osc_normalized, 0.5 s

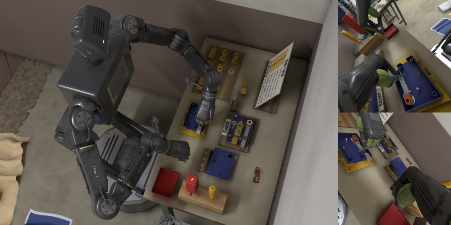R 375 -106 91, 0 -1 -100, 91 41 -1, 0, tips 21 44 80, 18 47 124, 6 44 74, -10 40 66, -22 39 60. L 406 95 47, 1 0 -100, 2 100 0, 0, tips 13 -44 123, 17 -52 125, 7 -44 64, -10 -42 57, -22 -41 52. Base. Camera 669 -725 1755, -22 42 -88, 94 33 -7

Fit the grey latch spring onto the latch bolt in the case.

[0.000, 0.000, 0.000, 0.000, 0.000, 0.000, 1.00, 0.000, 0.000, 0.000, 0.000, 0.000, 0.000, 0.000, 0.000, 0.000, 0.000, 0.000, 0.000, 0.000, 0.000, 0.000, -0.039, 0.008, -0.046, 0.001, 0.000, -0.040, 0.84, -0.013, 0.141, 0.043, -0.024, -0.127, 0.044, -0.006, 0.002, 0.049, -0.001, 0.004, 0.031, -0.001, 0.010, 0.031, 0.000, 0.000, 0.000]
